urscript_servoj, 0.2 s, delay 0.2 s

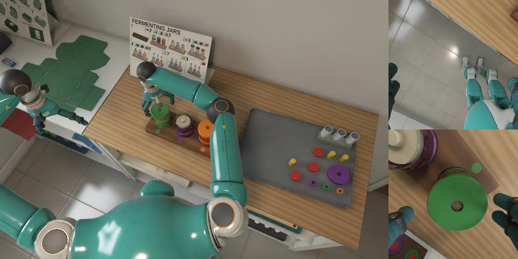R joints 100 32 -70 68 -87 95 128, 539 -39 154, 0 -1 -100, -32 95 -1, 95, tips 0 -57 145, 12 55 146, -12 55 147. L joints 113 80 -69 102 -63 109 -38, 397 272 341, 0 0 -100, 0 -100 0, 126, tips 0 75 145, 12 -74 147, -12 -74 147. Torso joints 480. Base. Camera -73 -181 1088, 46 1 -89, -11 -99 -7
servoj([1.7422, 0.5526, -1.2287, 1.1785, -1.5231, 1.6666, 2.2342]) # right
rq_move(63) # right
set_thumb([0.000, -0.057, 0.145]) # right
set_index([0.012, 0.055, 0.146]) # right
set_middle([-0.012, 0.055, 0.147]) # right
servoj([1.9743, 1.4045, -1.2022, 1.7796, -1.0917, 1.8946, -0.6588]) # left
rq_move(0) # left
set_thumb([0.000, 0.075, 0.145]) # left
set_index([0.012, -0.074, 0.147]) # left
set_middle([-0.012, -0.074, 0.147]) # left
set_torso([0.480])
set_base([0.000, 0.000, 0.0000])

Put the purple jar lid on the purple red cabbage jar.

servoj([1.7186, 0.7995, -1.1724, 1.5024, -1.4543, 1.7225, 2.2975]) # right
rq_move(61) # right
set_index([0.012, 0.056, 0.146]) # right
set_middle([-0.012, 0.056, 0.146]) # right
servoj([1.9734, 1.4042, -1.2028, 1.7795, -1.0921, 1.8938, -0.6593]) # left
